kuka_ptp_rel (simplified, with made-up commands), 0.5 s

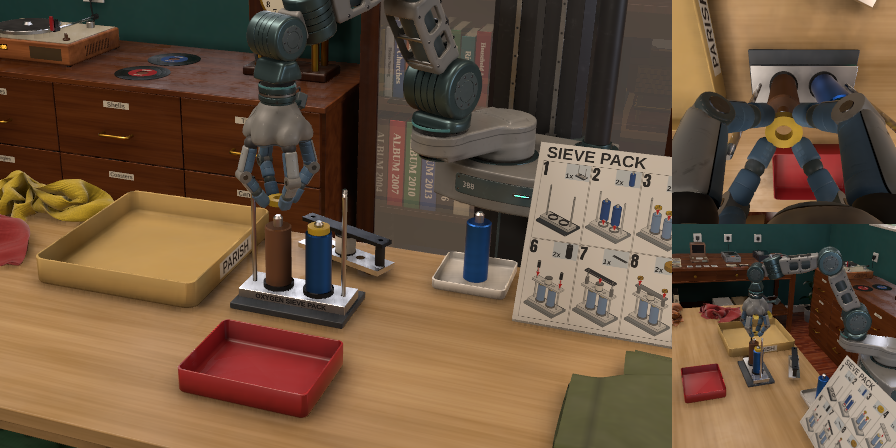R joints 24 -10 24 87 0 69 -69, 622 -165 193, 0 0 -100, 56 83 0, 31, tips 0 -25 156, 25 0 157, 0 25 157, -25 0 157. Torso joints 588. Base. Camera 1859 668 777, -79 -46 -39, -51 86 1

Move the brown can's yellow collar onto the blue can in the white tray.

PTP_REL {A1 -1.59, A2 -4.09, A3 -21.23, A4 25.44, A5 -0.02, A6 -4.20, A7 5.69}
GRIP(16.1)
